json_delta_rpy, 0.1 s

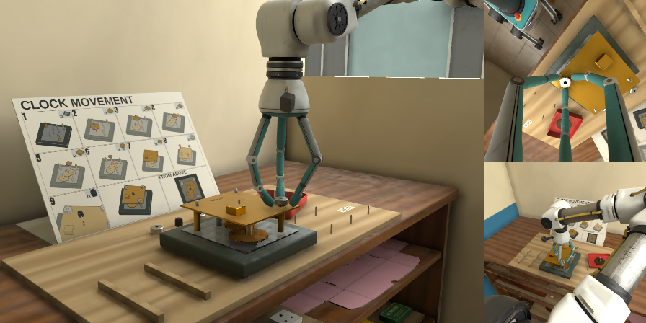R 489 -40 103, 0 0 -100, 98 18 0, 30, tips 0 -22 199, 19 10 199, -19 11 199. Base. Camera 31 577 320, 65 -73 -20, -75 -67 0

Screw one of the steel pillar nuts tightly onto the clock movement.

{"arm": {"position": {"x": 0.4, "y": 0.3, "z": -0.2}, "rotation": {"roll": 0.0, "pitch": -0.1, "yaw": 12.1}}}
